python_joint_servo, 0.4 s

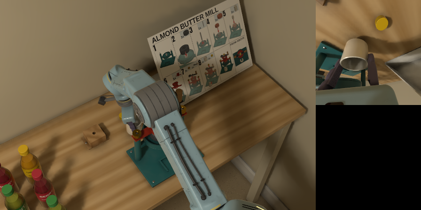R joints 0 52 -7 79 -24 63 103, 654 -73 866, -10 -18 -98, 87 -49 1, 57. Torso joints 508. Base. Camera -136 358 2062, 51 -35 -79, -55 -83 1
arm.servo_j([-0.006, 0.914, -0.117, 1.379, -0.419, 1.101, 1.797])
arm.gripper.move(0.057)
torso.move(0.508)
base.move(0.000, 0.000, 0.000)

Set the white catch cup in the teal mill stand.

arm.servo_j([-0.144, 0.774, -0.103, 1.582, -0.419, 1.055, 1.953])
arm.gripper.move(0.048)
